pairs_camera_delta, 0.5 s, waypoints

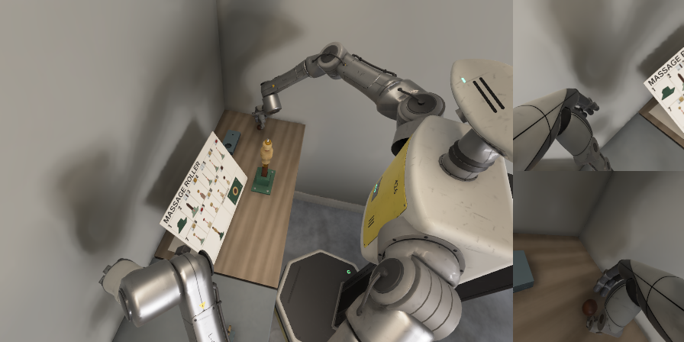R 19 -260 1379, -4 61 79, -28 -77 58, 46, tips 13 20 134, 26 81 136, 7 82 135, -11 43 71. L -268 264 592, -4 60 80, 91 34 -22, 104, tips 9 10 133, 25 -112 135, 7 -113 135, -11 -113 131. Base. Camera 982, 4 -60 -80

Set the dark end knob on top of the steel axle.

R: position x=-1 y=+11 z=+16 rotation rx=+0.5 ry=-0.1 rz=+0.2 thumb thumb_x=+0 thumb_y=+0 thumb_z=+0 index index_x=+0 index_y=+0 index_z=+0 middle middle_x=+0 middle_y=+0 middle_z=+0 ring ring_x=+0 ring_y=+0 ring_z=+0 | L: position x=+0 y=+0 z=+0 | base forward=+0 left=+0 turn_left=+0.0
